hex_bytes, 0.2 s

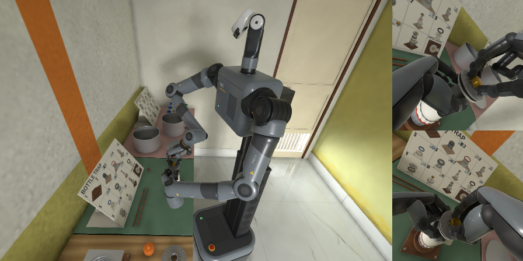R -98 713 746, 1 100 -1, -98 1 18, 14, tips 16 32 123, 25 63 124, 6 62 124, -14 43 56. L -99 766 743, 37 17 92, 92 -20 -34, 13, tips 17 -26 123, 25 -66 125, 6 -45 63, -14 -43 57. Base. Camera 930, 2 54 84, 100 -4 0

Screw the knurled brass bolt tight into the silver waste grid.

7F77F08027F67FCACFFE7800800800800800800800800800800800800800800800800800800FFF800800800800800800800800800800800800800800800
